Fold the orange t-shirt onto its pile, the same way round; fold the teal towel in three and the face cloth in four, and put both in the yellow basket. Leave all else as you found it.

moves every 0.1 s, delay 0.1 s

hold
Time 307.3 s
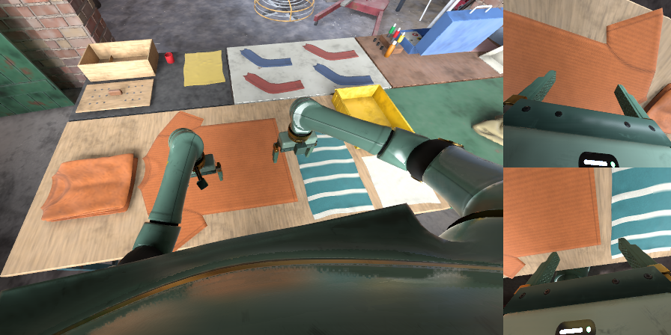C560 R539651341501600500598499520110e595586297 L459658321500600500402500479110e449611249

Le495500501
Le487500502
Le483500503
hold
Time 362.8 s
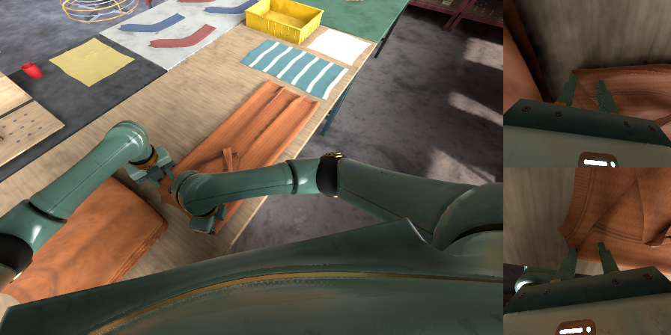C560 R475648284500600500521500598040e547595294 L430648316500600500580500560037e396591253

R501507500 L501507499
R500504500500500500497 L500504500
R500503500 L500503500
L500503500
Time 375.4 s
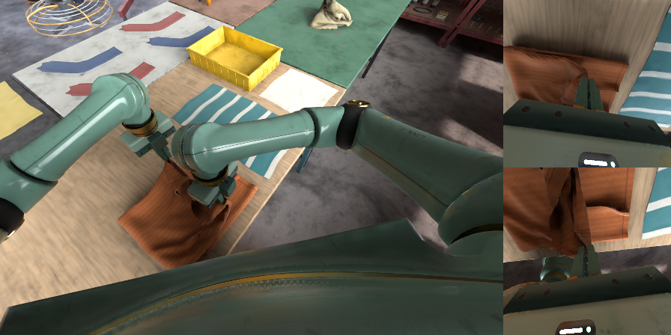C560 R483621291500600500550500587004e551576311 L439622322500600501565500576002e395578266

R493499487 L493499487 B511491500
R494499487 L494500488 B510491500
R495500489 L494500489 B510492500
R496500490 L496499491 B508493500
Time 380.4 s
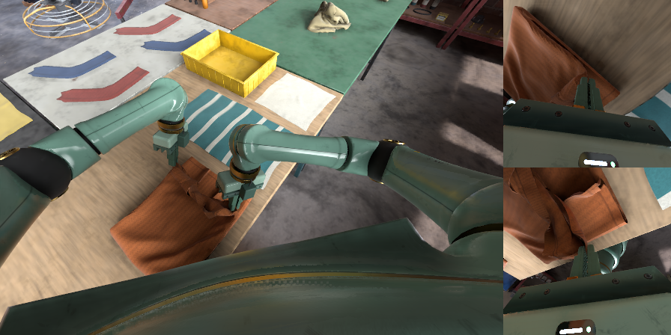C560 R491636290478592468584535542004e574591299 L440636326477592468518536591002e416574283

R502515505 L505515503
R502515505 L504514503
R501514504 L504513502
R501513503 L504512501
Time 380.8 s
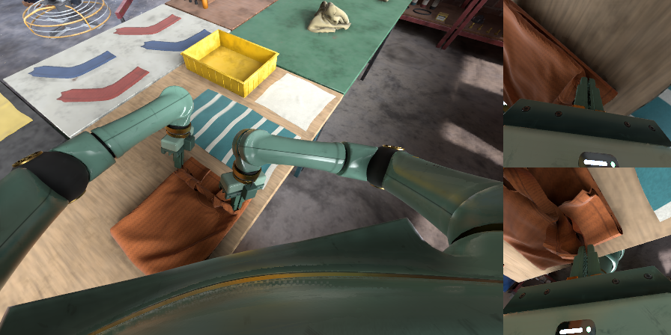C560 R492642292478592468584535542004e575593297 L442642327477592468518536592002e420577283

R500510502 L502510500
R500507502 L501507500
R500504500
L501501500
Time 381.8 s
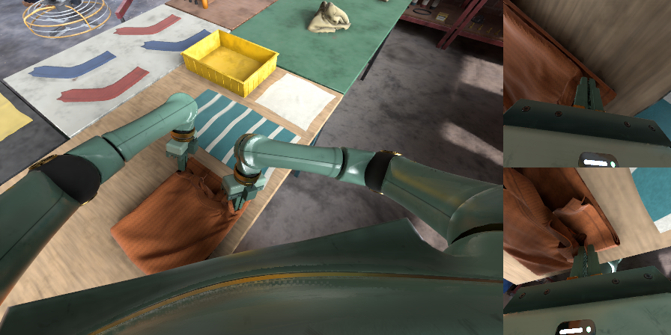C560 R492646294478592468584535542004e575594296 L443646328477592469518536592002e424578283

R505500504 L503499505
R504500504 L504500505
R504499504 L503500505
R503499505 L503499505
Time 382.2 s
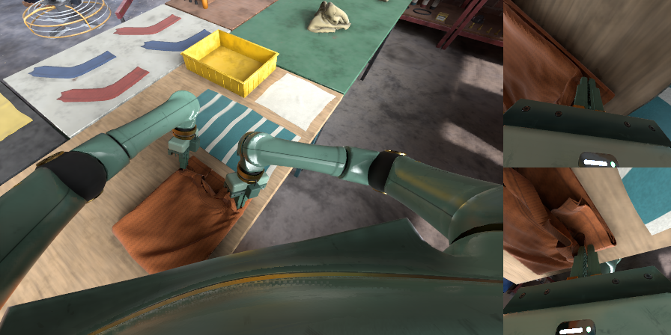C560 R494646295477592468584535542004e577594296 L444646330477592468518536592002e427577284

R503499505501499500524 L504498505500500499526
R503498505 L504497504
R503497505500500500500 L504497504
R502496505 L504496503
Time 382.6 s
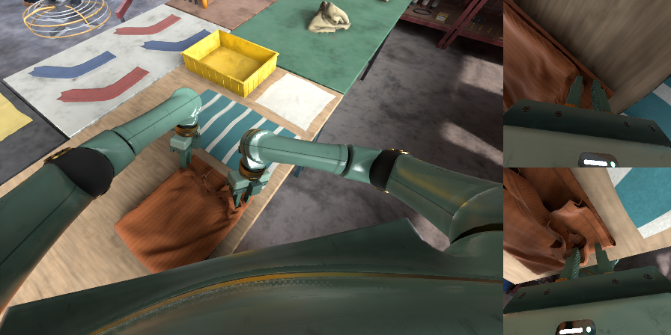C560 R495646297477592469583535543028e577593297 L445645332478592468518536592028e429576286

R502495504500500500500 L504496503
R503494504502498499500 L504495504502501499500
R503494505504497499500 L504494505503502498500
R504493505505496498500 L503492505504503497500
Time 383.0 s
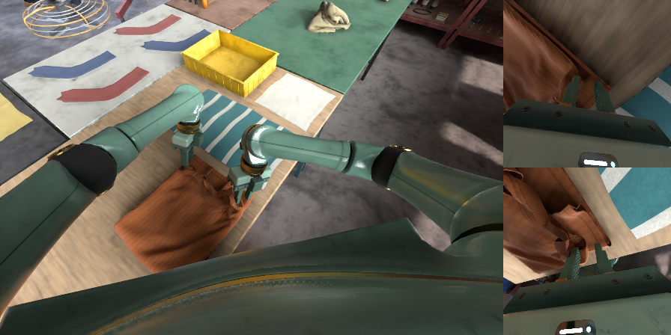C560 R496644299478593470583534544028e578591298 L447644334479593470519534592028e430575286

R504492505505495498500 L503491505504504496500
R504490506506494498500 L504490505504504495500
R505489506506494498500 L505489506503504495500
R505487506506494498500 L505487506503504495500
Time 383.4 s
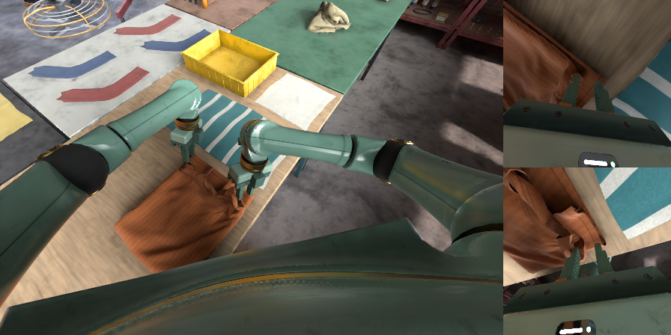C560 R498640302483595476580528553028e578588301 L448640336483596476526528592028e426575286

R505486505505495498500e499493506 L505486506504504496500
R504486505505495498500 L503487505504504496500
R503488504504496498500 L503488504503503497500
R503491503503497499500 L503490503502502497500
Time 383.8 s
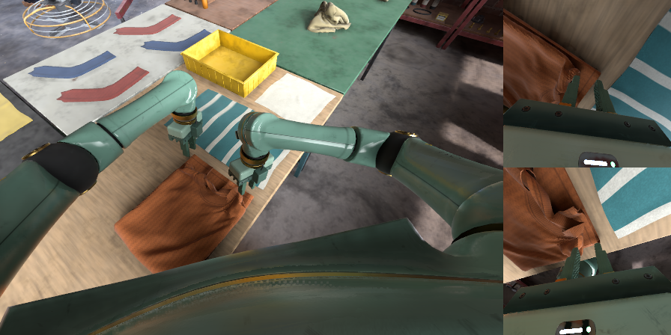C560 R499635304487597482577522560028e578585304 L450635338487597482533521592028e423573285

R502493502502498499500 L502493502
L501496501501501499500
hold
hold
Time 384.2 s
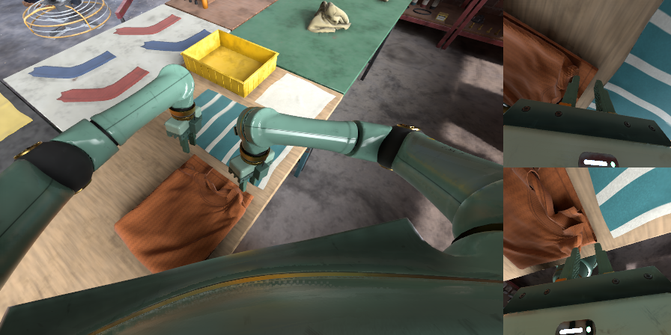C560 R500633305488598484575519563028e578584305 L451632339489598484535519592028e422573285

L500500499
R501499500500499500500
R501499500501498500500 L499500497500504499500
R502500499501496500503 L499500496501510498500
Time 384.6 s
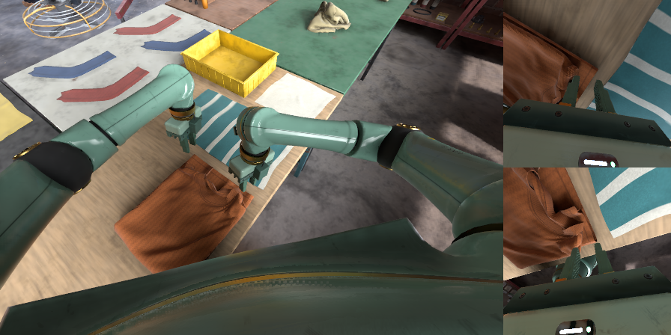C560 R500632305488598484575519564028e578584305 L451632339489598484537519591028e421573285

R503500498502492500500 L498500494501515497500
R504499498502490500500 L498500492501517497503
R504499499503488499500 L498499491502518497500
R504499499503487499503 L498499491502519496500
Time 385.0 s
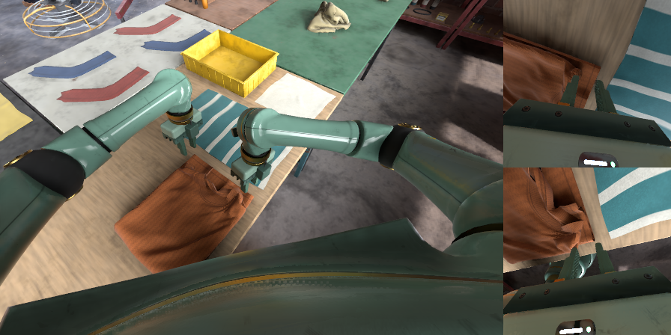C560 R502632305491599486566517574031e578583305 L450632336490599489558515580031e416575282

R504499498503487500500 L498500490502519496500e488510488
R504500498503487500500 L498500490502519496500
R504500498503486499500 L499500489501518497500
R504500499503486499503 L499500489501518497500
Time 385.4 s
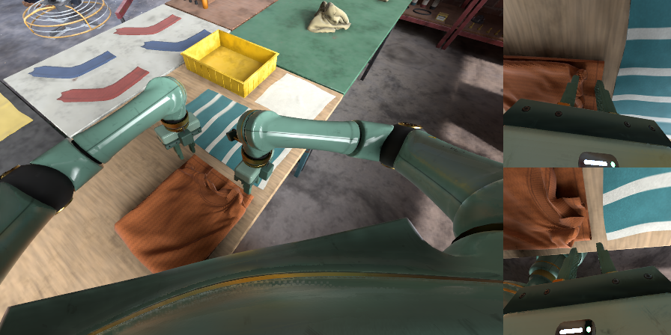C560 R503632304494599489550513586034e578583305 L449632332493600494578509562031e411579277

R504499499503487499500 L499500490502519496500
R504499499503487500500e500503498 L499500490502519496503
R503499498503487500500 L499499489501519496500
R503500498503487499504 L499499488501518497500
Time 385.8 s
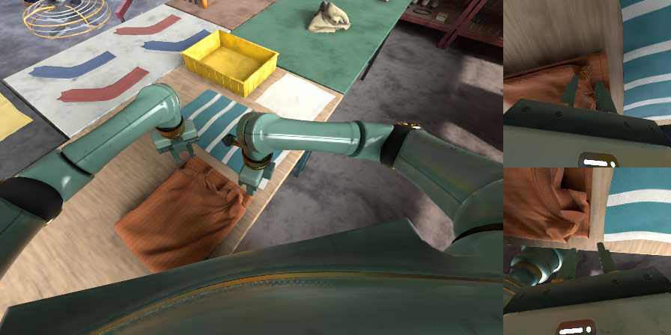C560 R505632304496600492533509594037e578584305 L449632328497600498592504538034e406581273

R503500499503487499500 L499500487501518497500
R502500500503486500500 L499501487501519498500
R502500500503486500500 L499501485500519498500
R502500499503487499503 L499502484500518499500
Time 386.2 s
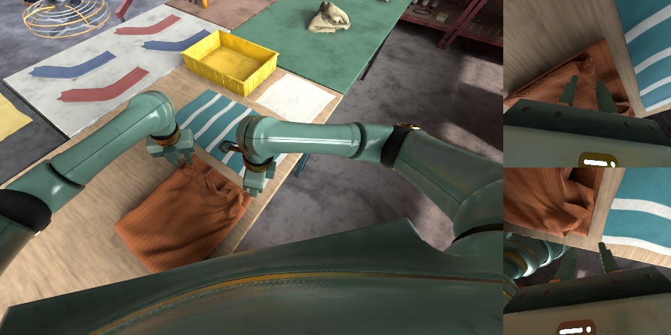C560 R506632304498600496513505599041e578584305 L449633322500600500599500512034e402583268

R501499499503487499500 L499504482500518500500
R501499500503487500500 L499506481500518500500
R501500500503487500500 L499506482500518500500
R501500500502488500500 L499507483500519500500
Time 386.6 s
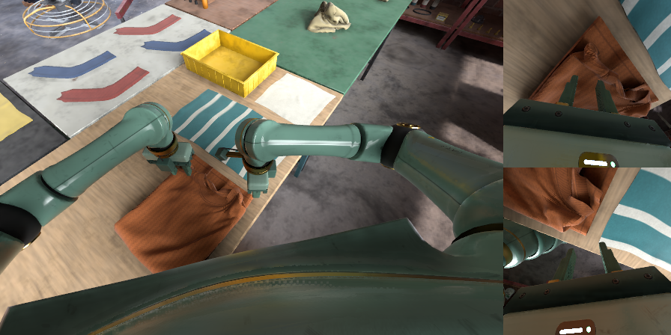C560 R506632304500600500495500600044e578584305 L448635315500600500599500486034e399585263

R500500499501489500500 L499508485500519500500e497508488
R500499499500490500503 L499509488499518500500e499509489
R499500499500490500500 L500510493499516500500
R499500499500489500500e498504498 L501512497500513500500
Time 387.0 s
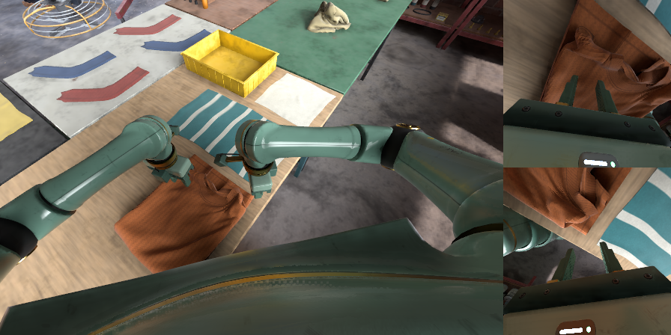C560 R506632304500600500479500598047e578584305 L448638310500600499592500461034e398588259

R499500498500489500500 L501516500500510500500
R499500498500490500500 L502518502500507500500
R499500498500490500500 L503514505500504500500
R499500498500490500503 L504508507
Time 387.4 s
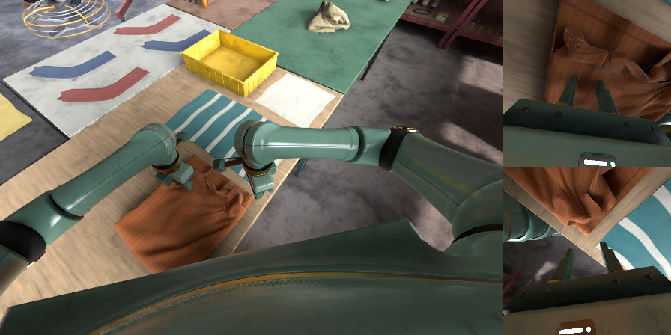C560 R506632303500600500465500594047e577585304 L449645311500600499587500451034e401591258

R499500497500490500500 L504503512501501500500
R499500497500490500500 L503502515
R499500497500489500500 L504501519500500500497
R499500497500489500500 L505500521500500500500
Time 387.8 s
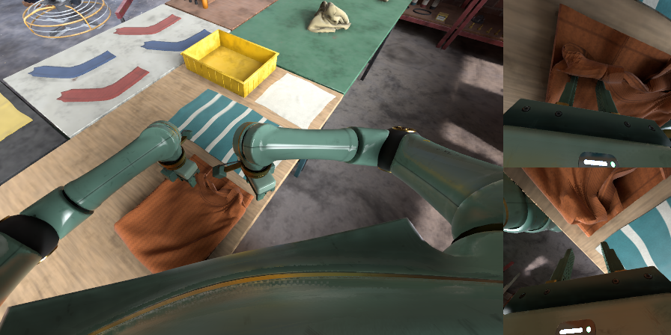C560 R505632302500600500451500587050e577585304 L450647317500600499587500450032e405591262

R498500497500489500500 L506500522
R498500497501490500503 L505501521
R498501496501490500500 L505501522
R498501496500490500503 L506501523
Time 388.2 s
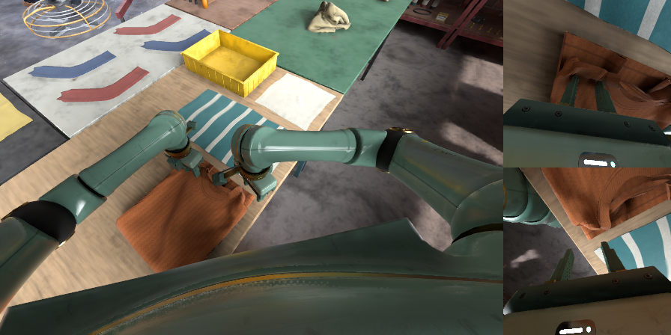C560 R504633301500600500438500579053e576586304 L452647326500600499587500450031e411590268

R498500496500490500500e498504497 L507501523501500500503
R498500497500490500500 L506501523
R498500496500491500500 L505501519
R499501497500491500500 L504500514
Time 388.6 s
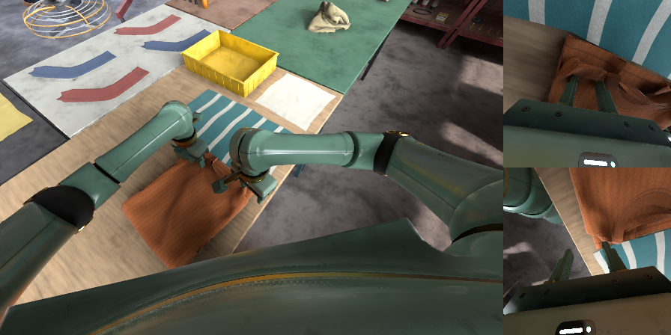C560 R503633299500600500428500569054e575587303 L454648336500600499587500450034e418588274

R499500497500492500500 L502496509501501500500
R499500497500493500500 L501490505501502500500
R498500498500494500500 L500483503500503500500
R499500498500495500500 L500479502500503500497
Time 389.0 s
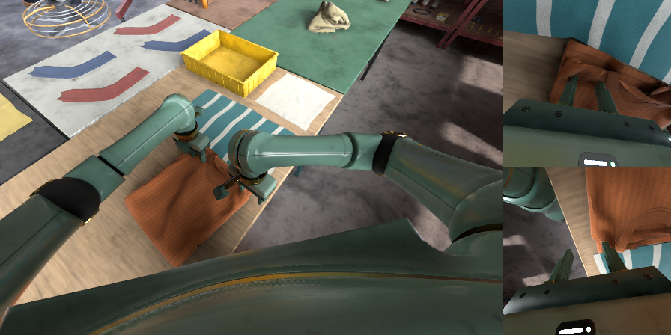C560 R503633298500600500421500561054e574587303 L455644338500600500585500448034e419586276

R499500498500497500500 L500479501
R499500498500498500500 L499484500500501500500
L500491499
L500496500
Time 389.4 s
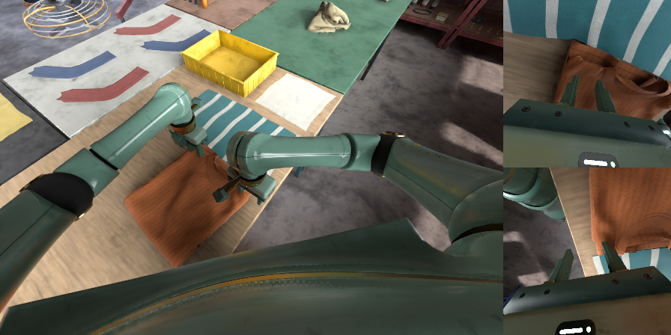C560 R503634298500600500419500558054e574587303 L455638339500600500584500446031e417583277

hold
hold
L500500499500501500503
hold
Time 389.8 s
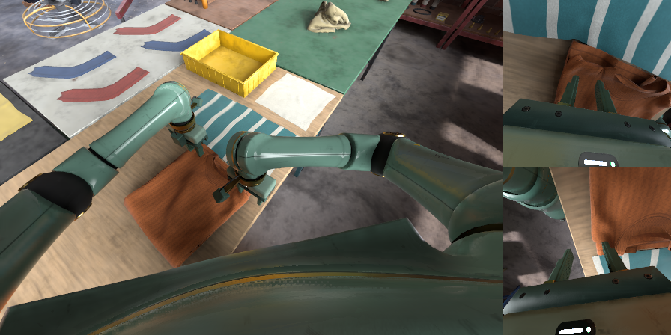C560 R503633298500600500419500558054e574587303 L455637339500600500584500446033e417583277

L500500499500500500500
hold
L500499500
hold
R497500500501500501500 L498499501500501499503
R494500501501501501500 L494500501499502499507
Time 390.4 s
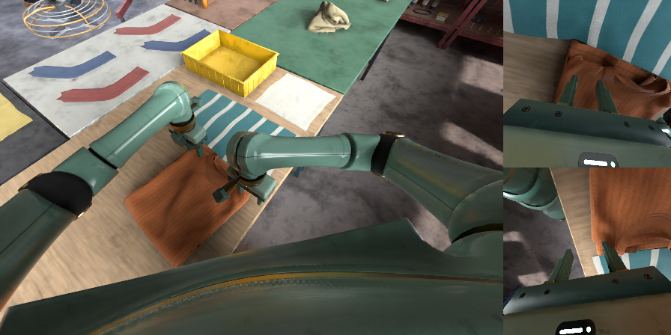C560 R502634298500600500419500558054e574588303 L455637339500600500584500445036e417583277

R490500501501502502500 L489500502499503499500
R487501502501503502500 L487500504499504498506
R486503502502504502500 L487501504499505497500
R486505502502504503500 L488502503498506497505
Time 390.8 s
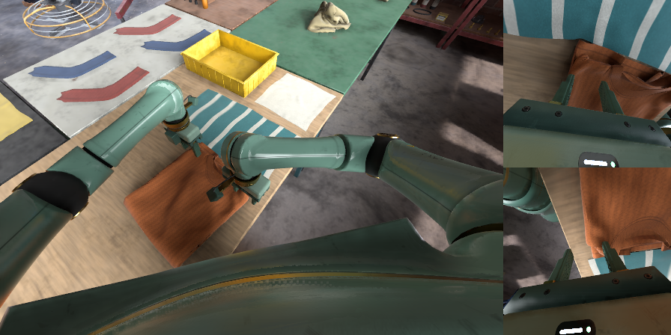C560 R497634299497600502421497561054e570589302 L450638340503600498580496441047e416583277

R488506501502504503500 L489502502498506498500
R491506501502504503500e495509492 L492502501498505498504
R495507501502503502500e498509492 L495503501499504498500
R497508500502502502500 L498505500499504498500
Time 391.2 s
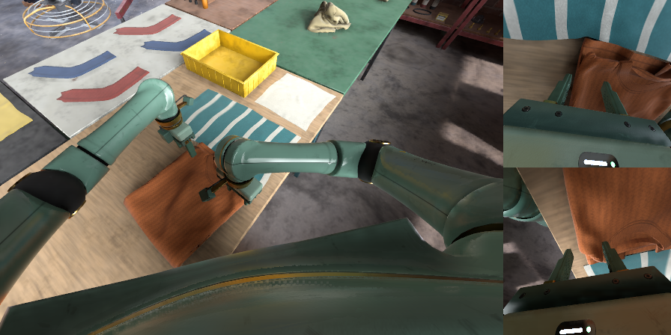C560 R493638300494600505425492566054e568592300 L446639341506600495575492435056e415582277

R499511500 L500507500
R500514500 L500510500
R500516500 L500513499
R500517499 L500514499
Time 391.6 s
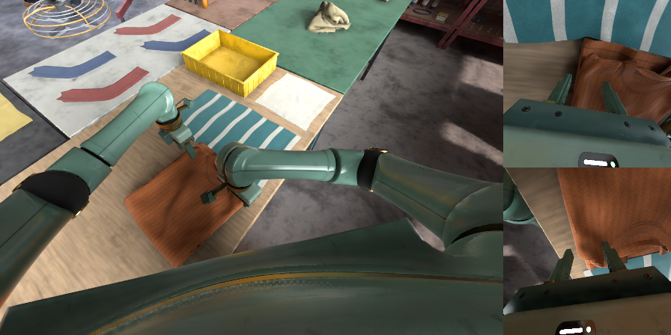C560 R493643300493600506425491566054e568595297 L446643341507600494574491434056e417583277

R500515499 L500512500
R500511500 L500509500
L500505499
hold
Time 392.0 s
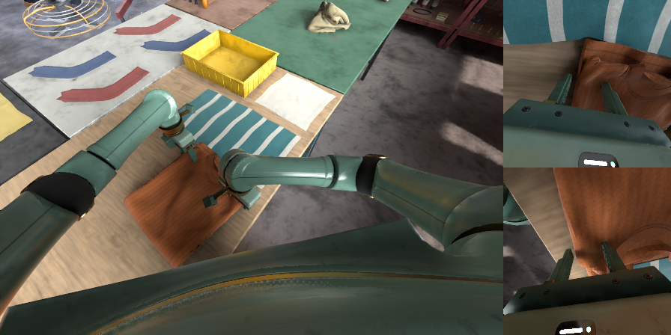C560 R493648300493600506425491566054e569597295 L446647341507600494574491434056e418584277

hold
R500500500
L501500500
R500503499 L501503500
R500505499 L500505500
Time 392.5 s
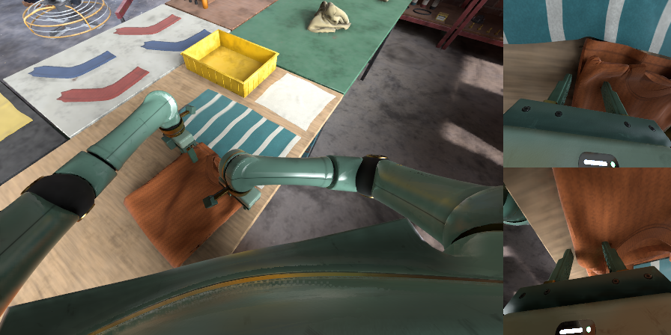C560 R493648300493600506425491566054e569597295 L446648341507600494574491434056e418584277

R500505500 L500505499
R500504500 L500504499
R500503500 L500503499
R500502500500501500503 L500503500
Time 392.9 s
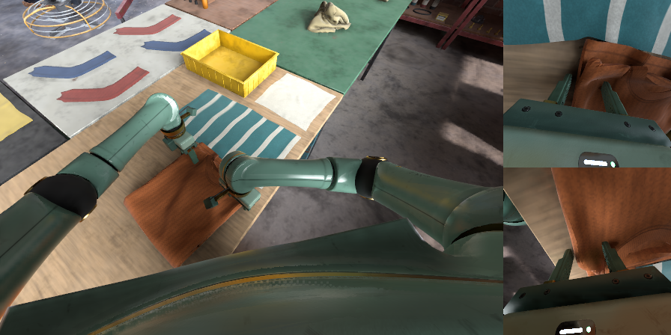C560 R493650300493600506425491566054e569597294 L446649341507600494574491434056e419585277

R500502500500501500503
hold
R500502500
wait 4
R500502500500500500500 L500503499499500500500
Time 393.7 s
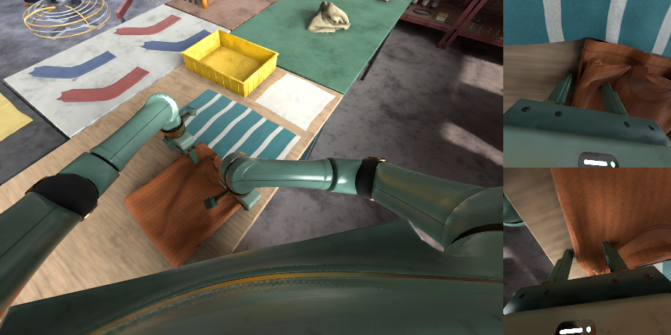C560 R493650300493599507426490566057e569598294 L446649341507600494574490434056e419585277

hold
hold
R500502500500500500500 L501502499500500500500
R499503501 L502502498499500499500
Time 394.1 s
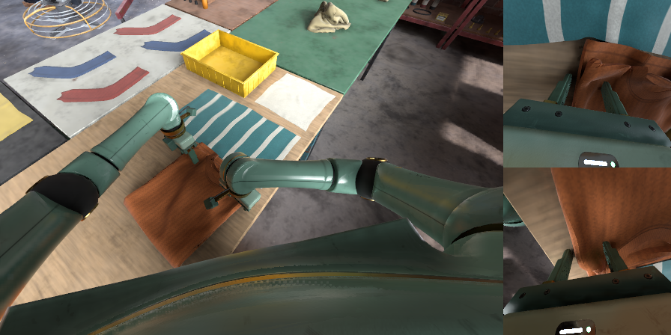C560 R493650300492599507426489566057e569598294 L446650341508599493574489434056e419585277

R498502502500500501493 L503503497499500499494
R497502503501500501500 L503502497499500499500
R497502503501500501493 L504502497499500499489
R497502502501500501500 L503502497499500499500
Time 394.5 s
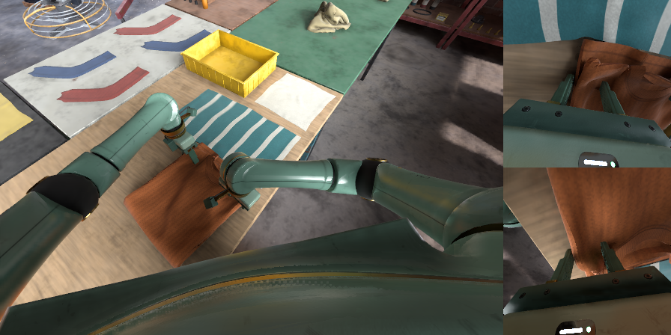C560 R492650301490599509426487566044e569598294 L447650340510599491574487434044e420585277

R497502502501500502493 L503502497498500498492
R497501502502500502500 L503502497498500498500
R498502502502500502494 L503502497498500498494
R498502502502500502500 L503502497498500498500
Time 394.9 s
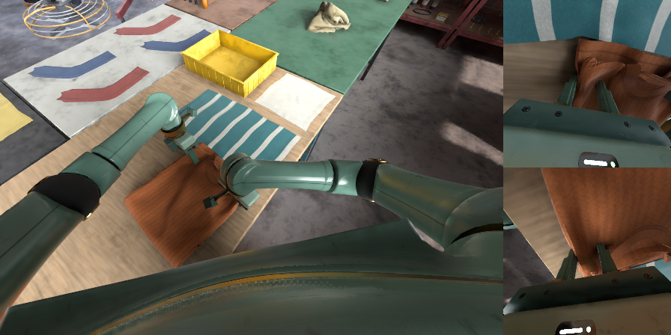C560 R490650302487599512426483566032e569598293 L448649339513599489574483434031e420585277

R498502502502500503493 L502503497497500497493
R497502503503500503500 L503502497497500497500
R498502503503500504494 L502502497496500496494
R498501503504500505500 L503502497495500495500
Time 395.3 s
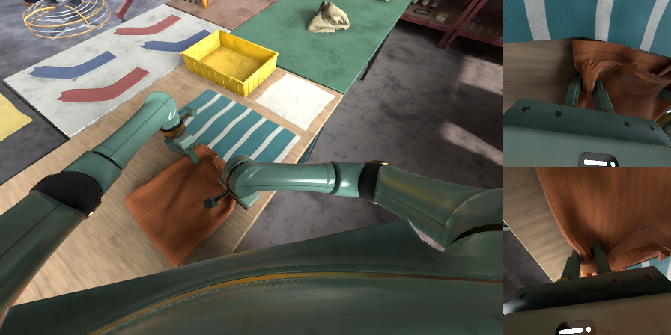C560 R489650303482597515427477565020e571599292 L450649338518597484573476435021e421584278

R498502502504500505493 L502502498496500495492
R499502501 L503502498
R500502500501500501492 L501503498499500499492
R500502500500500500492 L501503499499500500492
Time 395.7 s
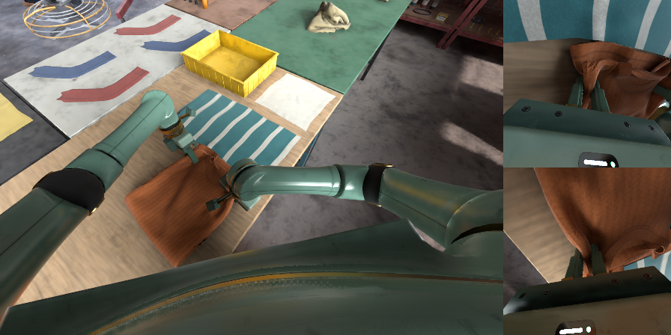C560 R489650303478596519429471563010e573599291 L450649338522596481571471436010e422584279

R500503501500500499495 L500504499500500501495
R500503501500500499495 L499503499500500501495
hold
R501503500
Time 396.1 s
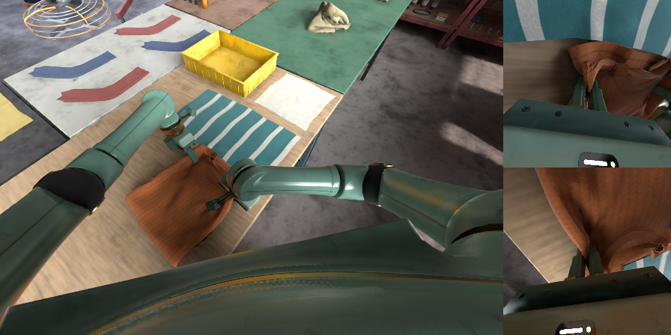C560 R489650303478596520428471563009e573599291 L450649338522596480571471436009e422584279

hold
hold
R500503501
hold
L499503500
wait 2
R500500500500500499500 L499501499501500500500
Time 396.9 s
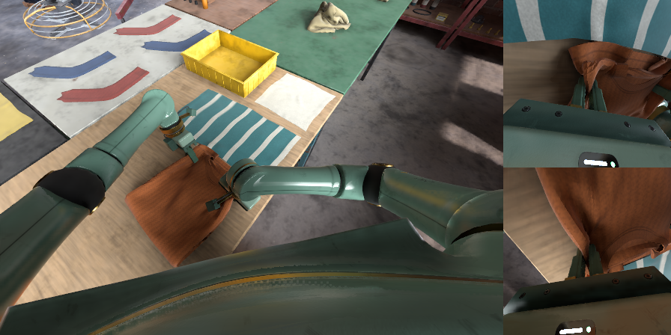C560 R489649303478596520428471563009e573599291 L450649338522596480571470436009e422583280

R500496500500500498500 L499498499502500500500
R500492500500501496500 L498494500503500500500
R500489499500501495500 L499490500505500500500
R500485499501500495500 L499486499506500500500
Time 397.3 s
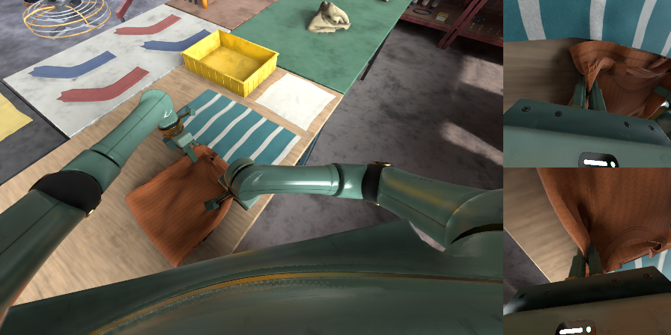C560 R489647303482596520428473564007e570599292 L450647337522596483571472435008e419585277

R501482500501500494500 L500483499506500500500
R501481500501500494500 L500482500506499499500
R501482500502500494500 L500482501506499499500
R502482502503499493500 L500482501506498498500
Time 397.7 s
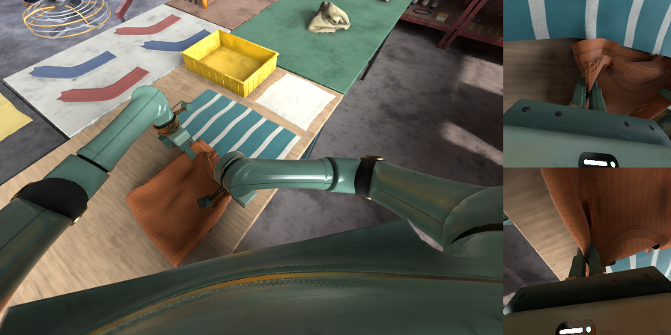C560 R489640303489597522426477564007e566596296 L450640337523597492571478434007e413585273

R502481502504498493500 L500481501507497497500
R503480503504497493500 L500481501507496497500
R503480504504497493500 L501481501507496497500
R504481505505497493500 L501480501507497496500
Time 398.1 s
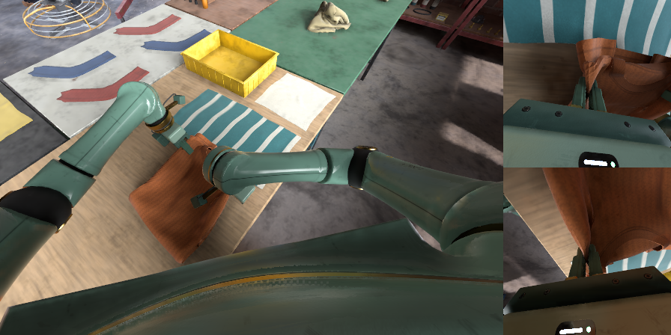C560 R490632304497596527422481560007e561591301 L450632338526596503574482435007e407585270

R505481506505498493500 L500480501507497496500
R505481506504498494500e491470523 L500480501507497497500
R505482506503498494500e492464525 L500482501506497498500
R505485505503498495500e493469519 L500485501505497498500
